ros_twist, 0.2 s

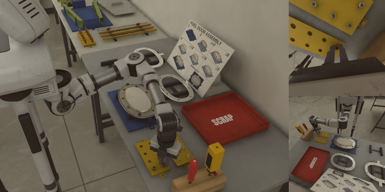R 563 -337 884, 0 0 -100, 63 -77 0, 16. Base. Camera 191 -951 1788, 33 71 -62, 91 -41 1

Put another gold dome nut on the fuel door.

twist: {linear: {x: -0.002, y: 0.007, z: 0.110}, angular: {x: 0.00, y: 0.00, z: 0.00}}
gripper: {position: 0.000}
cmd_vel: {linear: {x: 0.000, y: 0.000}, angular: {z: 0.00}}
